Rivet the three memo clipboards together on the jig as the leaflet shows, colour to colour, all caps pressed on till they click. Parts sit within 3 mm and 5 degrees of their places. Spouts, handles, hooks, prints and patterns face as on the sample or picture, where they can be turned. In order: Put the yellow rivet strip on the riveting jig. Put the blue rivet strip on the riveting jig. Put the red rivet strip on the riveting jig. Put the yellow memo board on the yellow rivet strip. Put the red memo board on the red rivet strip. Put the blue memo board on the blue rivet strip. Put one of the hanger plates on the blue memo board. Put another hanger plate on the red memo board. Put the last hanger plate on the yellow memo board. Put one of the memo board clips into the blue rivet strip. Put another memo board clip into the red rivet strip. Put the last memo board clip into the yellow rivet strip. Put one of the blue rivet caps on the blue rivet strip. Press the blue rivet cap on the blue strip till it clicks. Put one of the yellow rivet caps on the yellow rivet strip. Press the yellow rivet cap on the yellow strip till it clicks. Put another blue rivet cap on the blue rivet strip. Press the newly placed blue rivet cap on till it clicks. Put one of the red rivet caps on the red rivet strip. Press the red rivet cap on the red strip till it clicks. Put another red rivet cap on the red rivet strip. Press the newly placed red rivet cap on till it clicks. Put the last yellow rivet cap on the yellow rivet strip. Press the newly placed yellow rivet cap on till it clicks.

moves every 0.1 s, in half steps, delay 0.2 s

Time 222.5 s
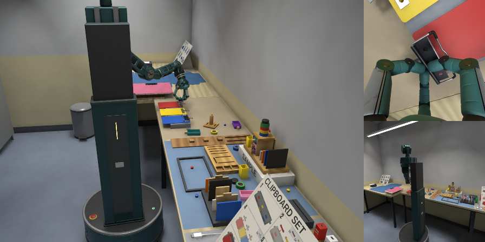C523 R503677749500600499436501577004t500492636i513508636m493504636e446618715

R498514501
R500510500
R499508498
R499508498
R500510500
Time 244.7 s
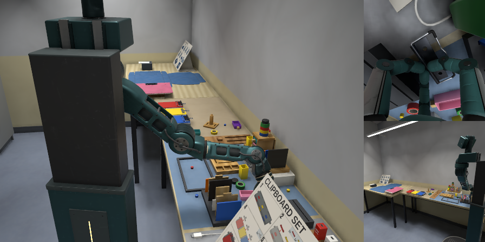C523 R579688467500600500438500578005t500492636i513508636m493504637e503619484

R488456564501508502500
R484462581500512503500
R480468595501516504500
R479470603503518503500
R478472604501518502500
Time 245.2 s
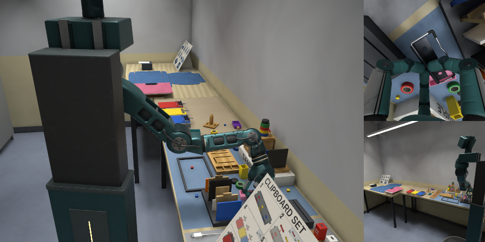C523 R575678484499600501445499584005t500492636i513508636m493504637e501622493

R474474603501518502500
R473474598501516502500
R475476589501516502500
R481478571501512502500
R487484547501508502500
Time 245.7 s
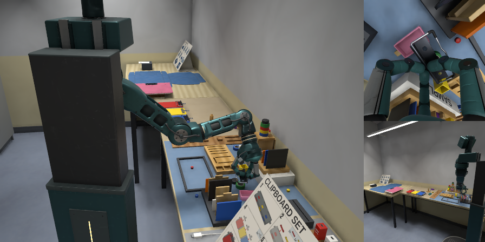C523 R568671512499600502460498592005t500492636i513508636m493504637e500620506

R492492528501504502500
R496498511
hold
hold
B502500501
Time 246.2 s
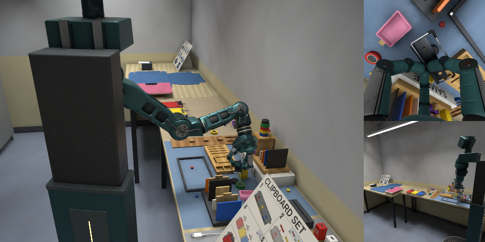C523 R567669517498600502462497593005t500492636i513508636m493504637e500618510

B507500503
B514500506
B523500509
B531500513
B538501516
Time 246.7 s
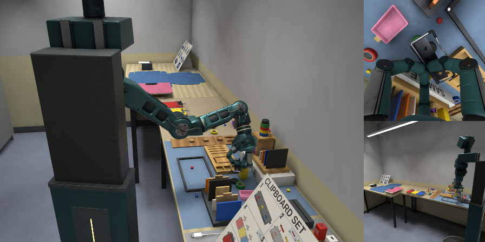C523 R567669524498600503461497592005t500492636i513508636m493504637e500618515

B545501519
B551501520
B557501521
R500500503 B561501524
B566502526
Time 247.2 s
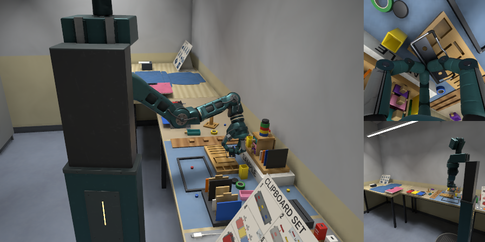C523 R564669556498600502455497589005t500492636i513508636m493504637e498618544

B569502528
B572502528
B574502528
R498498501 B575502530
B575502530
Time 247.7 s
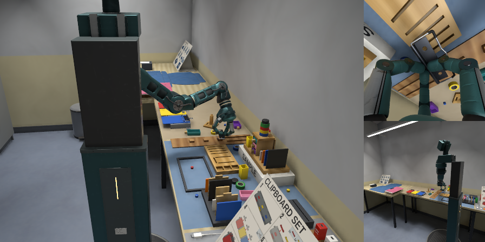C523 R556669605498600502446497584005t500492636i513508636m493504637e491618585

B573502529
B572502528
B570502527
B566502526
B562502524
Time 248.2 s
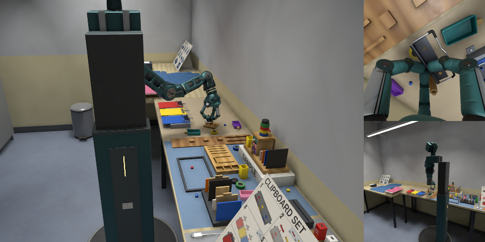C523 R542669655497600502437497578005t500492636i513508636m493504637e480618629

B557501522
B552501519
B545501518
R501500496 B538501516
B531501512
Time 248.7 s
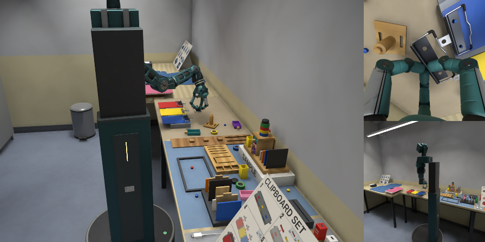C523 R528669692497600501431497573005t500492636i513508636m493504637e469618660

B524500508
B516500505
R501498497 B507500503
hold
hold
